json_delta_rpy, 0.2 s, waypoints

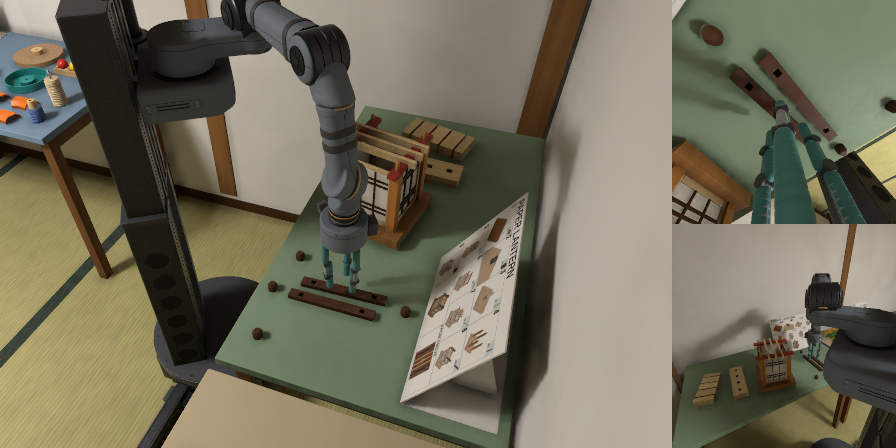R 331 -360 56, 0 0 -100, -52 -85 0, 46. Base. Camera 115 -1142 999, 18 70 -69, 97 -24 0

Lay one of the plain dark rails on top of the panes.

{"arm": {"position": {"x": 0.0, "y": 0.0, "z": -18.0}, "rotation": {"roll": 0.1, "pitch": 0.1, "yaw": -0.7}}, "base": {"forward": 0.4, "left": 0.5, "turn_left": 0.0}}
